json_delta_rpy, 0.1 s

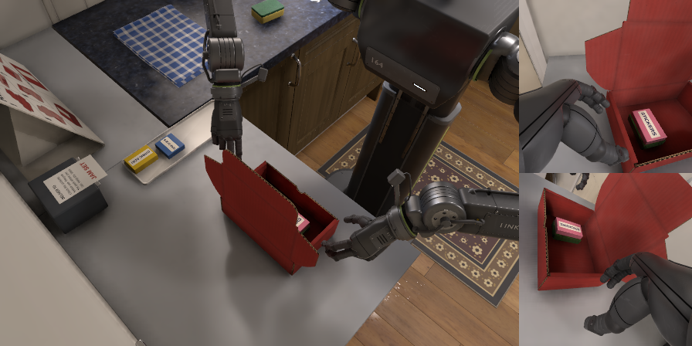R 502 -158 115, 1 1 -100, 68 74 1, 49, tips 12 8 105, 20 70 105, 6 70 105, -9 34 55, -18 33 50. L 497 134 102, -1 -67 -74, -99 -9 10, 58, tips 12 -4 105, 20 -75 105, 5 -74 105, -8 -34 55, -18 -33 50. Base. Camera 886 275 841, -42 -39 -82, -70 71 2

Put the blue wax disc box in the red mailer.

{"right": {"position": {"x": 1.8, "y": -13.6, "z": -1.2}, "rotation": {"roll": 0.0, "pitch": 0.0, "yaw": -3.9}, "grip": 0.73}}
